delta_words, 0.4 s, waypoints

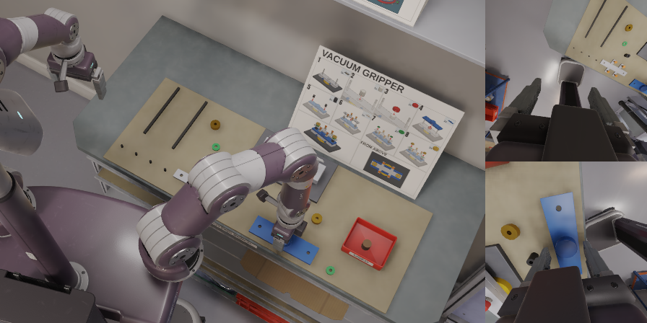R 160 1581 613, -1 100 0, -49 0 -87, 65. L -348 1257 858, 0 100 0, 97 0 -25, 94. Base. Camera 1627, 3 88 47, 100 -3 0

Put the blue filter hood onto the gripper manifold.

R down 25 tipaway 0 L right 1
